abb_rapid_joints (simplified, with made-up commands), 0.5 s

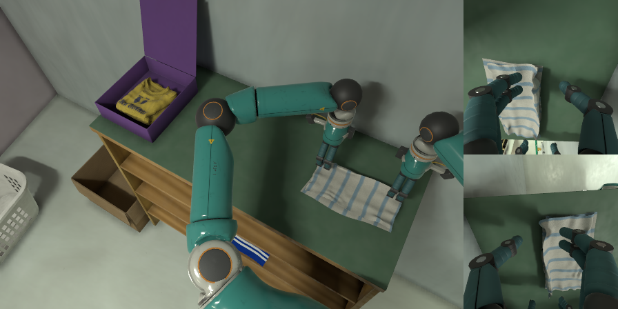R joints 132 36 -77 69 102 -96 -122, 577 7 904, 0 1 -100, -100 -8 0, 59, tips 0 -38 146, 12 38 147, -12 38 147. L joints 129 70 -82 93 -73 92 56, 554 199 905, 0 -3 -100, 100 8 -1, 59, tips 0 39 146, 12 -37 147, -12 -37 147. Torso joints 322. Base. Camera -26 42 1758, 41 37 -83, 61 -79 -6
T_ROB_R: MoveAbsJ [131.9,35.9,-77.4,68.6,102.2,-95.9,-122.4], v10, fine, tool0;
T_ROB_R: g_MoveTo 58.9;
T_ROB_R: Set_thumb [0.0,-38.4,145.8];
T_ROB_R: Set_index [11.5,37.6,146.7];
T_ROB_R: Set_middle [-11.5,37.5,146.8];
T_ROB_L: MoveAbsJ [129.1,70.1,-81.9,93.0,-73.1,92.1,56.3], v10, fine, tool0;
T_ROB_L: g_MoveTo 59.1;
T_ROB_L: Set_thumb [0.0,38.8,145.7];
T_ROB_L: Set_index [11.5,-37.5,146.8];
T_ROB_L: Set_middle [-11.5,-37.4,146.6];
Set_torso [321.9];
Set_base [0.0,0.0,0.0];

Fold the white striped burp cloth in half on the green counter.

T_ROB_R: MoveAbsJ [131.0,34.5,-77.4,68.7,101.9,-95.1,-121.1], v40, fine, tool0;
T_ROB_R: g_MoveTo 49.6;
T_ROB_R: Set_thumb [0.0,-33.4,145.3];
T_ROB_R: Set_index [11.5,33.7,146.2];
T_ROB_R: Set_middle [-11.5,33.6,146.4];
T_ROB_L: MoveAbsJ [128.4,68.8,-82.3,93.9,-73.7,91.3,58.0], v40, fine, tool0;
T_ROB_L: g_MoveTo 49.8;
T_ROB_L: Set_thumb [0.0,33.8,145.2];
T_ROB_L: Set_index [11.5,-33.5,146.3];
T_ROB_L: Set_middle [-11.5,-33.4,146.2];
Set_base [0.0,0.1,0.0];
